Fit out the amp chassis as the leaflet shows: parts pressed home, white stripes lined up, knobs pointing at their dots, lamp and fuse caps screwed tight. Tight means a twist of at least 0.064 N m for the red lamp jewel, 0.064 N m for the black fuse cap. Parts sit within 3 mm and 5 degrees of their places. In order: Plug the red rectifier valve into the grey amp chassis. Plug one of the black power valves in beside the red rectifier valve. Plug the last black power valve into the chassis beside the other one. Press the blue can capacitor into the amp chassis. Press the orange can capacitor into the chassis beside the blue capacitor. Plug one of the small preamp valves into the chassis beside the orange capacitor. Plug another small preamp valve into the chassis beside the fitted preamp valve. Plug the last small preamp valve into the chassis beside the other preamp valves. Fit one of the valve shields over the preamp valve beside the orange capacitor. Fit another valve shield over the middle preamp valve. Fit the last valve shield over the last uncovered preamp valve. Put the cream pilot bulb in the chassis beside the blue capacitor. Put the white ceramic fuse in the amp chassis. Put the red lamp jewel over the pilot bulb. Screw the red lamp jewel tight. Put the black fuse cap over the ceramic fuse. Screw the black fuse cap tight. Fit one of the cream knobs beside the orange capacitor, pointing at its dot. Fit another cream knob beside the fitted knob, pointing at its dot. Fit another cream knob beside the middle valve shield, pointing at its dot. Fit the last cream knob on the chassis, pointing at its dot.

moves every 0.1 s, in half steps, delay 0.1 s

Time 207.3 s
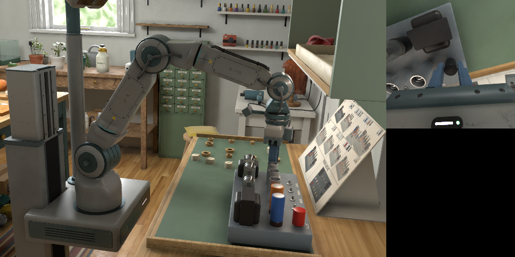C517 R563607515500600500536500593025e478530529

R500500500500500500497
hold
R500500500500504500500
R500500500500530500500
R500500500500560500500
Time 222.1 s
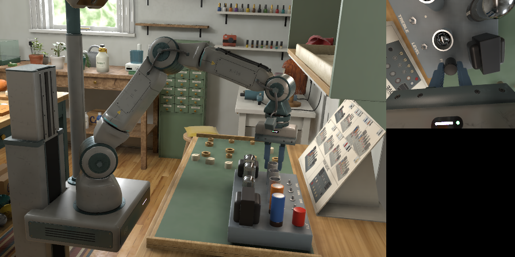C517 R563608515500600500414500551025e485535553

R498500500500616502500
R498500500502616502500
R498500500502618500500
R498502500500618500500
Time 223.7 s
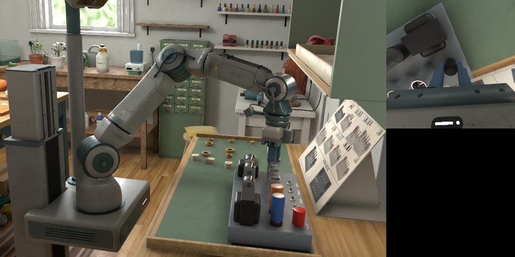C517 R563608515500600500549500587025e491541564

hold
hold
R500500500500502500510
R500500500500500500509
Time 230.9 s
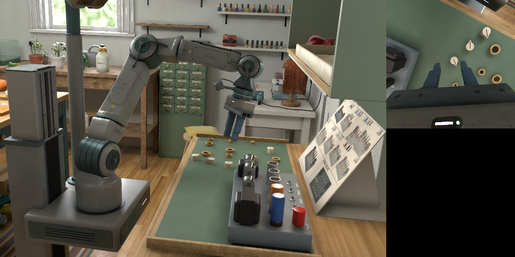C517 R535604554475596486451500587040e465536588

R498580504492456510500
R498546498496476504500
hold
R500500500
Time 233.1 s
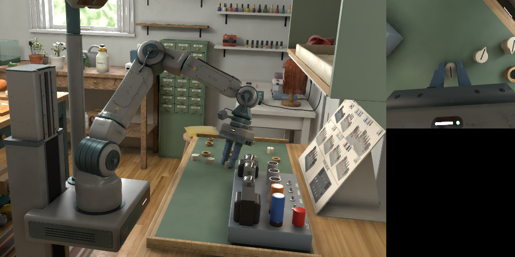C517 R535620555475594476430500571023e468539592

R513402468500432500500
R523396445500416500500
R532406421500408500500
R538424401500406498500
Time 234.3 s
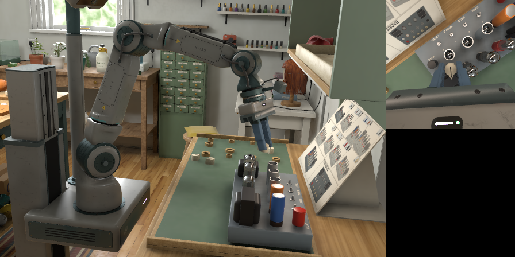C517 R557588498529594483451500413023e462523548

R542494389500430500500
R541504385500456500500
R539526387500478500500
R534552395e577548446
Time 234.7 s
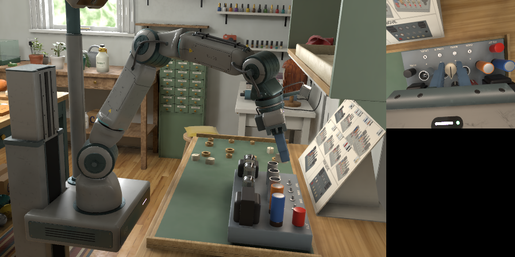C517 R565589475533594495485500401023e479530535

R524572423498498498500e559540461
R515580460e536526479
R504558486e516514494
R500528498
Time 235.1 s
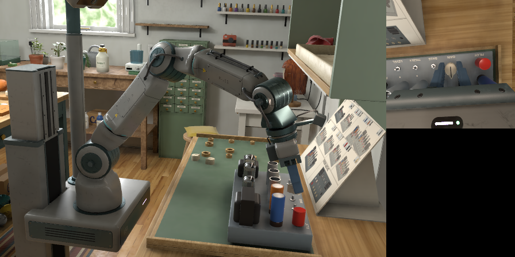C517 R568604464534594495486500401023e487536530

hold
R500498502
hold
R500504502
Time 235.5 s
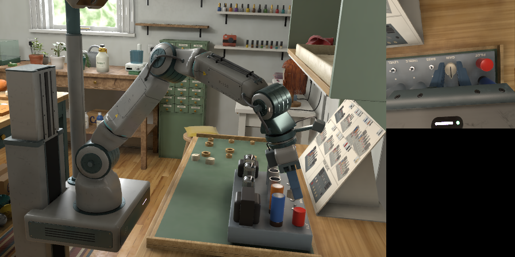C517 R568604464534594495486500401023e487537530

R500512502
R500518502
R500520500
R500518500
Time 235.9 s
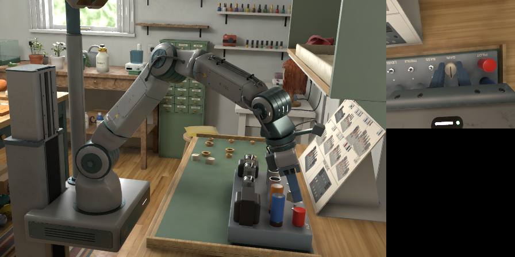C517 R568607464534594495486500401023e488537530

R500518500
R500518500
R500520500
R498522502
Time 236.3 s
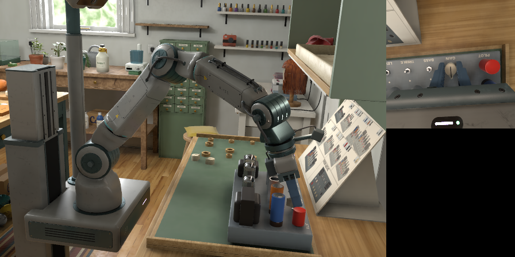C517 R568611464534594495486500401023e489537530

R498520502
R498522502
R498522502
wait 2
R498514502
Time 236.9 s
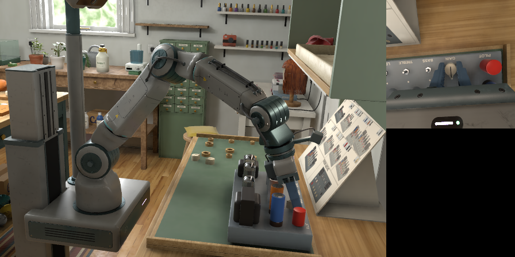C517 R568611464535593494486499401023e488537529

R498506502
R498500502
R498496502
hold
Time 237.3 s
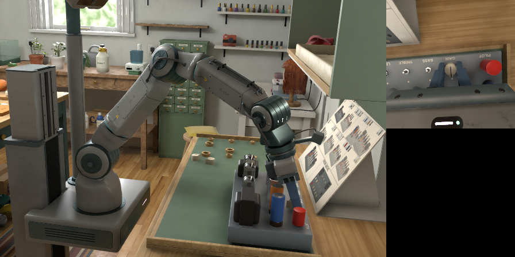C517 R568611464534594495486500401023e489538529

hold
R498496502500500500510
hold
hold
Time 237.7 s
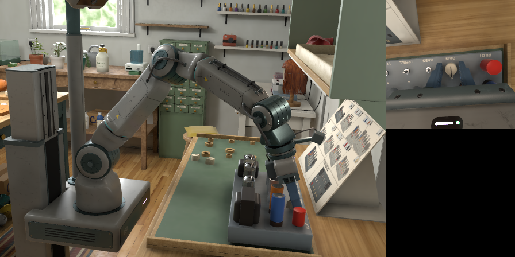C517 R568611464534594495486500401033e488537529

hold
hold
hold
R500468500
R498434504500498500500
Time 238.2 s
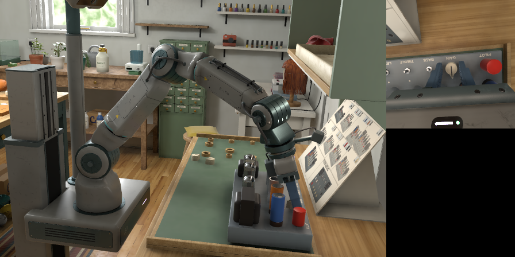C517 R568609464533594495486500401033e488537530

R492408522500496500500
R487408546500492500500
R480434582500488500500
R472470609500486500500e435458553
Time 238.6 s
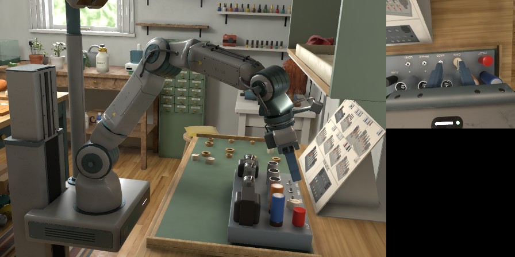C517 R566592473534594496491500400033e480531534

R469496623502486500500e427458554
R467508625502486500507
R463512621500486500500
R461514621500486502500
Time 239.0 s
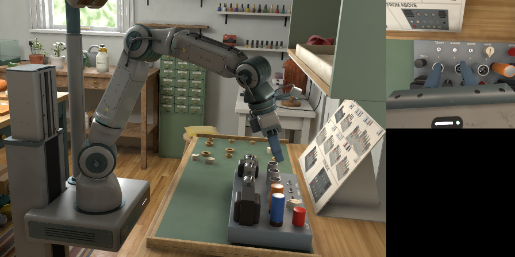C517 R559592499535594500501500400040e464523543

R455514621500486502500
R451514617500486500500
R445514615500486500500
R441514613502486502500
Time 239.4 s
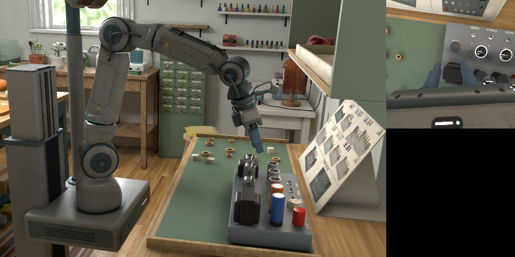C517 R549595523534594503510499401040e446519542

R436516609502486502500
R430516608502486500500
R428518606500486500500
R428524604500486500500
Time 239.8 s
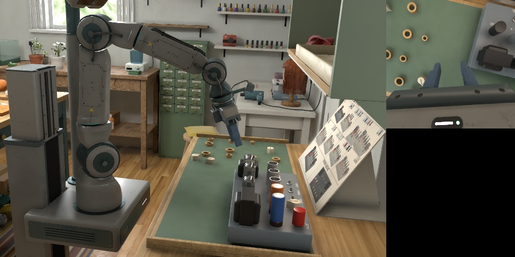C517 R536598546534594507520500402040e431518537

R432542598500486502500
R438558585502486502500
R457568559502488502500
R477566531500492500500
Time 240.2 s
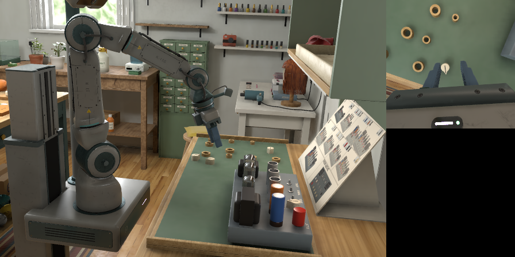C517 R524609563533594510529500404040e427518535

R492542510500496500500
R498516504
R500500500
hold
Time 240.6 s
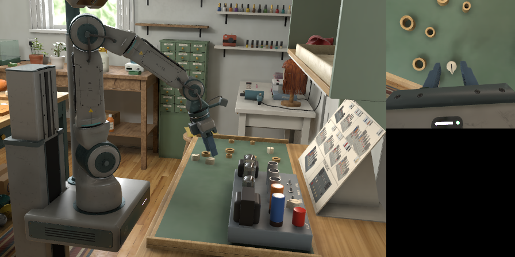C517 R523615564533594510531500405040e429518536

R500504500
R502524498
R502542498
R502540498
R500522500
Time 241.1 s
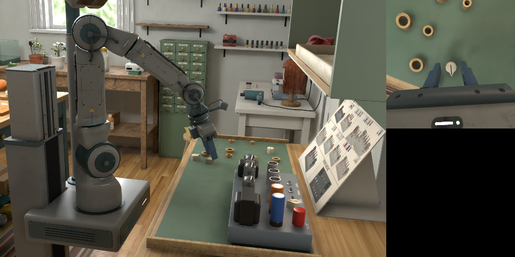C517 R523620564532594510531500405040e432518539

R500508500
hold
hold
R500500500500500500460
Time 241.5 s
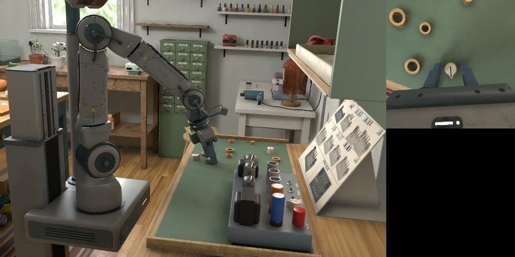C517 R523622564532594510531500405040e433518539

hold
hold
hold
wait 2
R500470498500502500500
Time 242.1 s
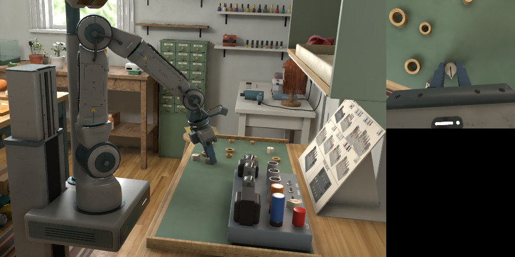C517 R523622564532594510531500405023e433518539

R504438492500506500500
R512410478500510500500e463504469
R521404462500512500500
R533410439500512500500
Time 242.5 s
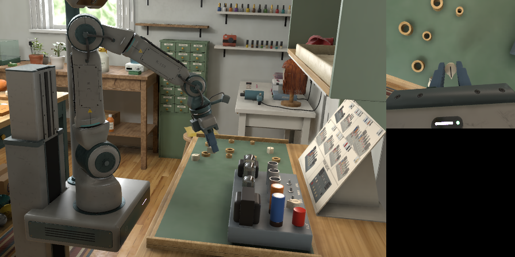C517 R525606560533594509525500403023e426518534

R542422421500514500500
R552442409500514500500
R556460403500514500500
R558474399500512500500
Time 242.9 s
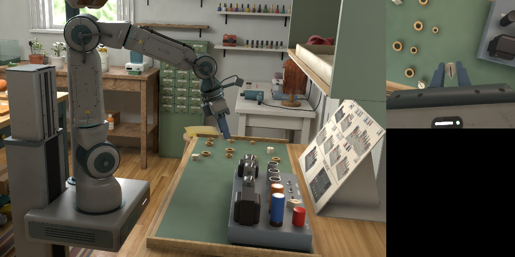C517 R535593542534594506516501401023e429518535

R558482395498512500500
R558484393498514500500
R558486395498514500500
R558486395500514498500
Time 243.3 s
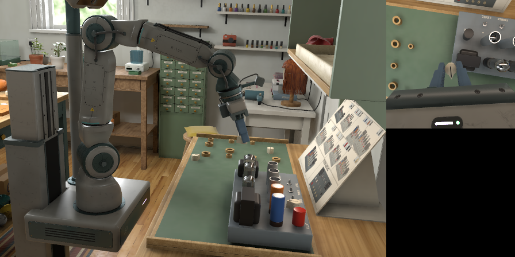C517 R546590520533594503507500400023e443518541

R558486395500514498500
R558488393500514500500
R560492395498512500500
R560502395498512498500
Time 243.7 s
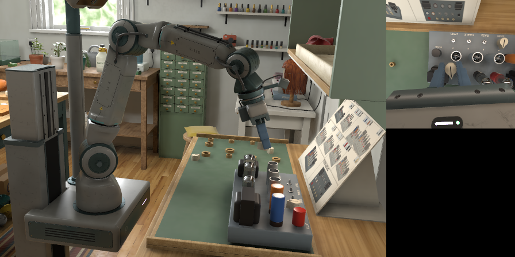C517 R558587499533594499498500400023e463523543

R556516397500514498500
R550542407500514498500
R542564423500514500500e577542476
R527572451498510500500e554532487
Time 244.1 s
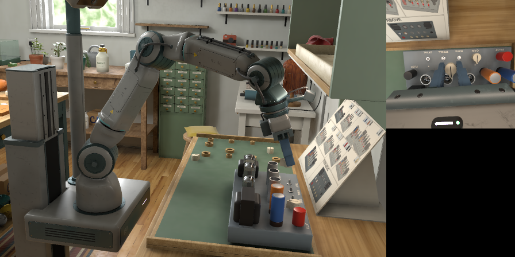C517 R569595479533594496488501401023e481531538

R514566478498508498500e530518497
R502540494
R498514500
hold
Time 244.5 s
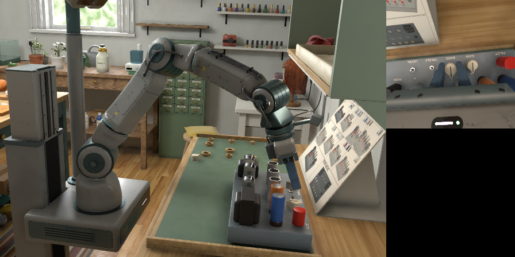C517 R570604476534594494485500401023e485534537

R500500502
hold
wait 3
R500500502
hold
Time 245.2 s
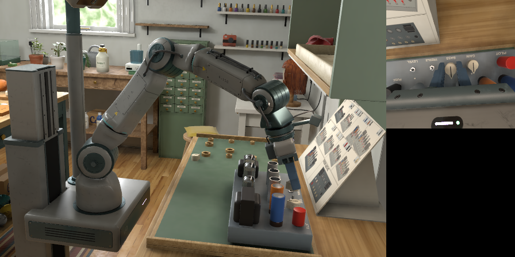C517 R570604477534594494485500401023e485534537

R500500500
hold
R500504498
R500512498
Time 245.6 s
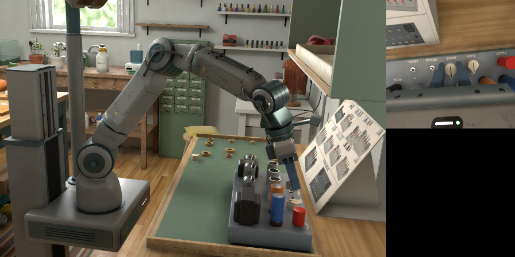C517 R570604477534594494485500401023e485534537

R498518498
R498520500
R500518500
R500518500
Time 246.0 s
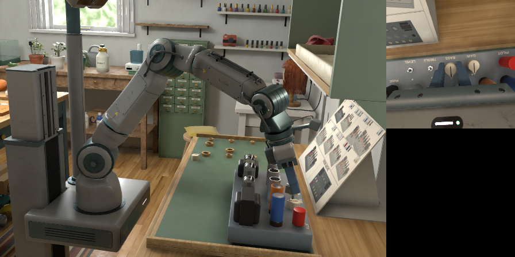C517 R570608476534594494485500401023e486534537

R500518500
R500518500
R500518500
R500520500
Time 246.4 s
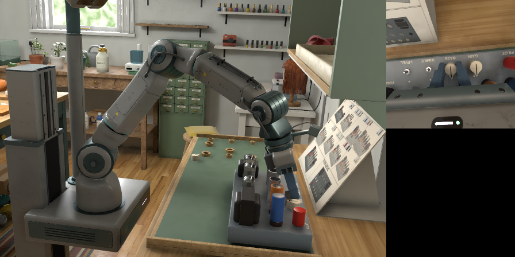C517 R570611476535594494485500401023e486535537

R500524500
R498522500502498504500
hold
hold
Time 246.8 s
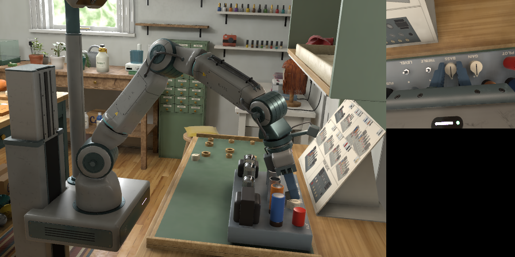C517 R570611476535593495485500401023e486535537

R498514500
R498506500
R498502500
R498498500
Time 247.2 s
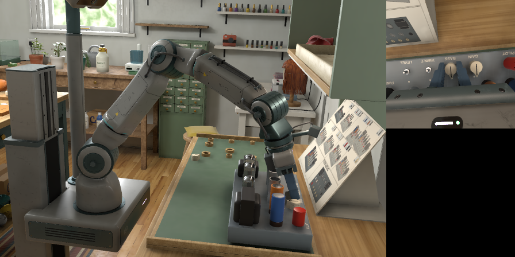C517 R570611476534594495485500401023e486535536

hold
hold
R498496500500500500510
hold
hold
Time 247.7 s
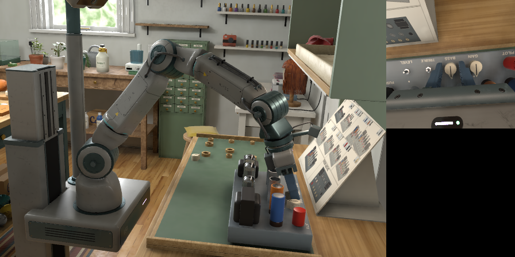C517 R570610476534594495485500401033e486534536

hold
hold
hold
R500470500
R500440508
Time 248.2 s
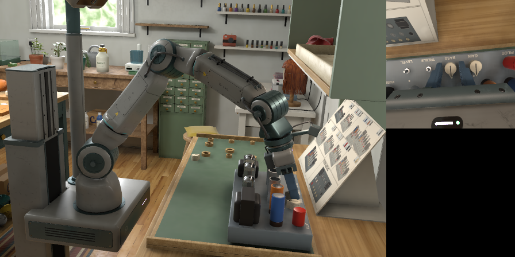C517 R570609476534594495485500401033e486534536

R503438542
R506462582
R511488612e471482555
R509504622500498500500
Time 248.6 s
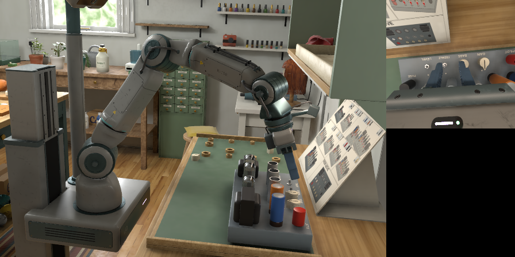C517 R571600490534594495485500401033e480530543

R509514626500490502500
R509514626500480500500
R509516628500468500500
R509516630500458500507
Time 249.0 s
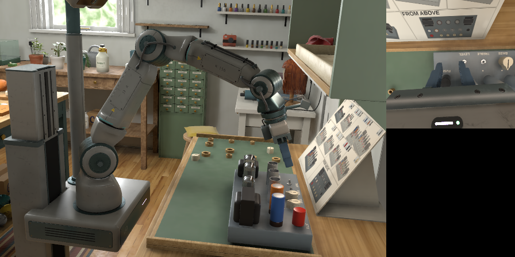C517 R573603517534594499498500400033e474528551

R509518628500454500500
R509516628500454500500e497502524
R507516628500454500500
R507516630500454500500
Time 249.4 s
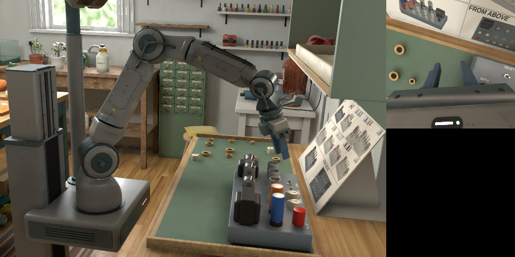C517 R575606543533594510531499405040e473528556

R507516628502454500500
R507516628502454502500
R507516628500454500500
R507516628500454500500
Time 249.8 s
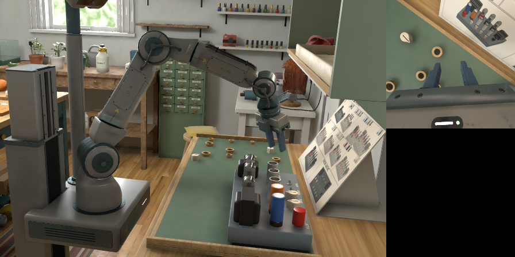C517 R577609569527594520560500420040e476530560

R507516628500454500500e529524535
R507516622502456500500e531528537
R504520602502464500500
R504520572502474500500
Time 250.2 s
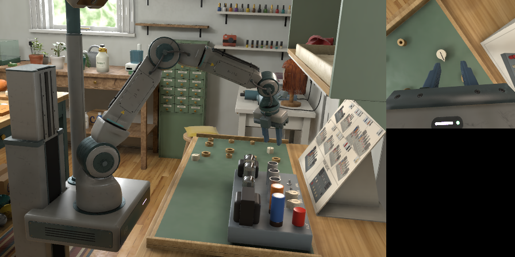C517 R578613594520594528581500441040e482535567

R501512536500486500500
R500504512
hold
hold
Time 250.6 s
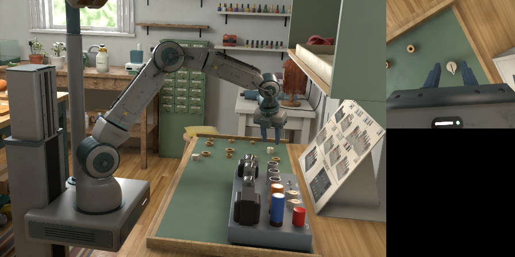C517 R578615599518594529585500447040e483537568

hold
hold
R498498498
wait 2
R500500498
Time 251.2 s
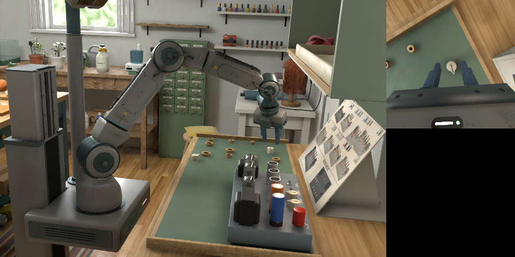C517 R578615599518594529584500446040e483537568

hold
hold
R500526500
R502546500
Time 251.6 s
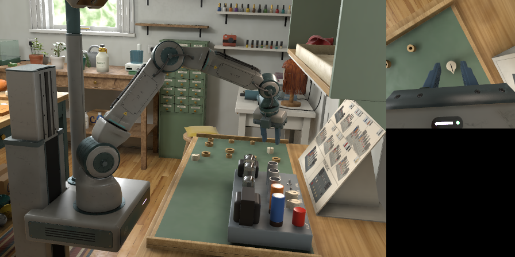C517 R578616598518594529584500446040e484537568

R502544500
R500522500
hold
R500502500
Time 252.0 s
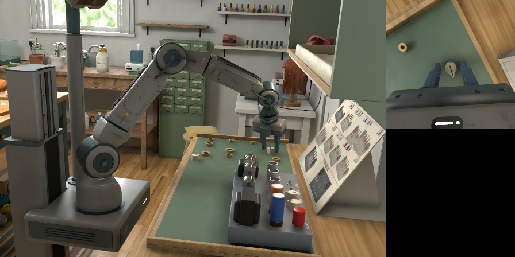C517 R578622598518594529584500446040e485538569

hold
R500500500500500500460
hold
hold
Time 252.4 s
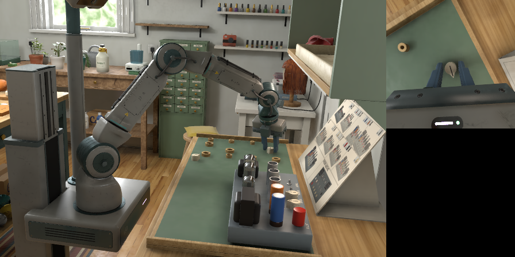C517 R578622598518594529584500446023e485538569

hold
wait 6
R500468496500508500500
R500434486500520500500
R499410456500530498500
